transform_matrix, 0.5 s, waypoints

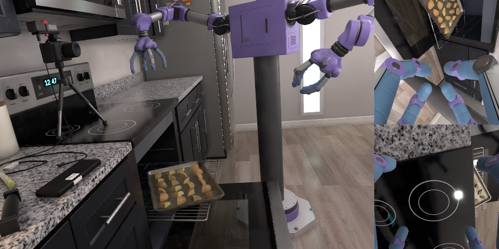R 477 -521 602, 2 5 -100, 46 89 5, 174, tips 0 -97 179, 96 0 179, 0 96 179, -96 0 179. L 462 369 488, 4 -71 -70, 77 -42 47, 36, tips 0 31 177, 25 0 176, 0 -25 176, -25 0 176. Camera 1641 785 712, -71 -65 -27, -64 76 -12
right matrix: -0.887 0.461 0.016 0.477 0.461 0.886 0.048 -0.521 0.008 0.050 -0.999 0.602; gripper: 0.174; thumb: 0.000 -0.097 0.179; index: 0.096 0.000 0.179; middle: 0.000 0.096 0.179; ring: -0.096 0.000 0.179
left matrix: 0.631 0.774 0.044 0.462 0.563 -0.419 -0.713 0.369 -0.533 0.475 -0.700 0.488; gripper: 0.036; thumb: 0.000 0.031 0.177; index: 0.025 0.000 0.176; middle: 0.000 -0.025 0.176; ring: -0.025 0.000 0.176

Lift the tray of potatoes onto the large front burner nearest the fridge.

right matrix: -0.879 0.472 0.068 0.477 0.465 0.816 0.344 -0.418 0.107 0.334 -0.936 0.583; gripper: 0.140; thumb: 0.000 -0.083 0.179; index: 0.075 0.000 0.179; middle: 0.000 0.075 0.179; ring: -0.075 0.000 0.179
left matrix: 0.395 0.902 0.176 0.462 0.549 -0.078 -0.832 0.352 -0.737 0.425 -0.526 0.452; gripper: 0.046; thumb: 0.000 0.033 0.179; index: 0.032 0.000 0.179; middle: 0.000 -0.032 0.179; ring: -0.032 0.000 0.179
